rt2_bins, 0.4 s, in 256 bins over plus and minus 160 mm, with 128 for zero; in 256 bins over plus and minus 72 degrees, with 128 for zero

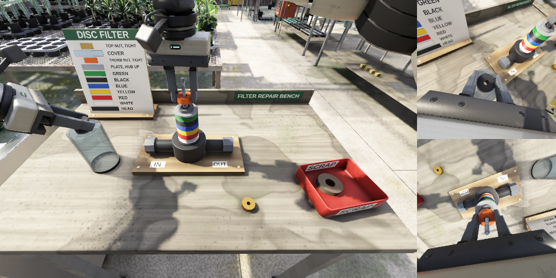R 466 53 197, 0 0 -100, 10 99 0, 32. L 441 288 146, 50 -49 -71, -70 -71 0, 35. Base. Head 0 43. Camera 122 0 391, 73 0 -69, 0 -100 0

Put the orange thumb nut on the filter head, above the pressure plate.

0 128 129 120 128 128 128 200 128 128 127 128 127 128 196 128 128 128 128 128
